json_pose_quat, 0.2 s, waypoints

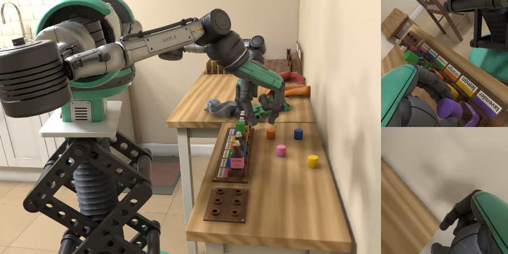R 404 -330 253, 0 1 -100, 100 0 0, 11, tips 15 29 124, 15 65 126, 6 44 74, -10 40 66, -21 39 60. L 490 203 110, 0 0 -100, 57 82 0, 22, tips 15 -28 124, 24 -65 125, 6 -65 125, -10 -43 56, -22 -42 51. Camera 199 -1050 524, 7 93 -35, 99 -10 -7
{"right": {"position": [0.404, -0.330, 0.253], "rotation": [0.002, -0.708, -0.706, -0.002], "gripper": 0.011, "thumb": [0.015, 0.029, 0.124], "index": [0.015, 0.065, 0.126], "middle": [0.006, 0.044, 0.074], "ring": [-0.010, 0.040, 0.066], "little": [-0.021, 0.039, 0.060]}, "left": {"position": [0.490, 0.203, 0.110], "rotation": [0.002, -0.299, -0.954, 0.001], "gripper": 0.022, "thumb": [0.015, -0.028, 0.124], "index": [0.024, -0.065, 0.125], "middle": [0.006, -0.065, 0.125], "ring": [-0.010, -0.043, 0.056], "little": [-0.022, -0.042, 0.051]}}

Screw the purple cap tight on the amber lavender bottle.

{"right": {"gripper": 0.010, "index": [0.015, 0.065, 0.125]}, "left": {"position": [0.489, 0.203, 0.110], "rotation": [0.003, -0.341, -0.940, -0.004], "gripper": 0.008, "thumb": [0.014, -0.028, 0.124], "index": [0.024, -0.064, 0.125], "middle": [0.006, -0.064, 0.125]}}
